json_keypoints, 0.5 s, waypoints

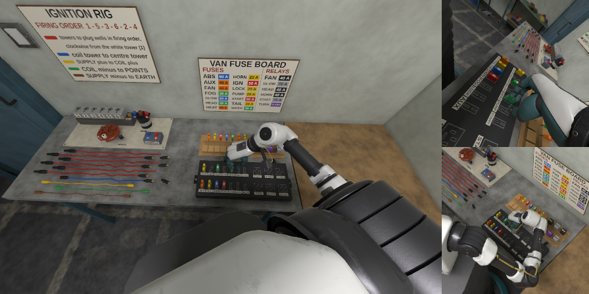R 349 -240 78, 0 0 -100, 47 88 0, 14, tips 15 32 124, 23 62 125, 6 62 125, -10 40 63, -22 39 57. Base. Head -25 55. Camera 55 -36 720, 52 -24 -82, -42 -91 0
{"arm": {"points": [349.6, -240.0, 198.0, 341.2, -254.8, 78.0, 357.2, -224.4, 78.1], "thumb": [15.0, 32.4, 124.1], "index": [23.2, 61.8, 125.4], "middle": [6.1, 61.8, 125.2], "ring": [-9.6, 40.1, 62.9], "little": [-21.6, 39.2, 56.9]}, "base": [0.0, 0.0, 0.000], "head": [-0.437, 0.961]}

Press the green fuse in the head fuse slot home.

{"arm": {"points": [349.4, -239.8, 178.4, 341.1, -254.4, 58.3, 356.9, -224.3, 58.4], "thumb": [15.1, 33.1, 124.1], "middle": [6.0, 61.3, 125.1], "ring": [-9.6, 40.2, 65.5], "little": [-21.2, 39.2, 59.1]}, "base": [0.1, 0.0, 0.000], "head": [-0.441, 0.958]}
